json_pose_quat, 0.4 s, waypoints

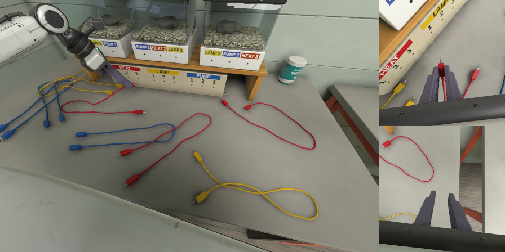R 415 -380 215, 37 0 -93, 0 -100 0, 29. L 541 405 86, 36 -28 -89, -62 -78 0, 13. Base. Head 16 51. Camera 143 21 414, 60 18 -78, 28 -96 0
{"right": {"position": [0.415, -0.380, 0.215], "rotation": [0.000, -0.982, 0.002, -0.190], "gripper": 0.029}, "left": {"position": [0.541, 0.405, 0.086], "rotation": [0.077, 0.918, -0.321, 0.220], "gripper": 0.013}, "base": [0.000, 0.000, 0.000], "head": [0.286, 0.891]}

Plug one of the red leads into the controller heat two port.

{"left": {"position": [0.562, 0.448, 0.083], "rotation": [0.024, 0.966, -0.106, 0.235], "gripper": 0.000}, "head": [0.285, 0.890]}
